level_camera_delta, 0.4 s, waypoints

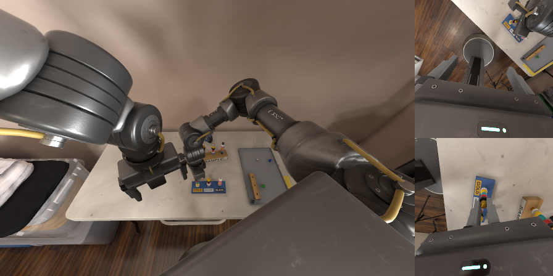R -54 649 336, 0 100 0, -42 0 91, 14. L -117 350 160, 0 100 0, 88 0 47, 110. Base. Camera 780, 0 73 68, 100 0 0

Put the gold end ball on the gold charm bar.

R500502500500500500486 L500500500 B500500500
